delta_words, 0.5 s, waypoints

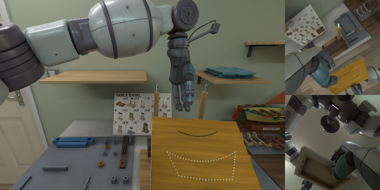R 158 324 199, 1 -71 70, 1 -70 -71, 12, tips 22 45 151, 33 77 154, 10 78 154. L 134 162 372, 1 71 -71, 0 -71 -71, 34, tips 22 -31 153, 33 -85 155, 9 -85 154. Base. Head 0 20. Camera 1389, 0 34 94, 100 0 0

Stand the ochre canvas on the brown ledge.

R left 7 away 3 tipaway 0 close 12t504515495i499490497m499491496 L near 1 open 1t500500500i500500500m500500500 B500500501 E499500
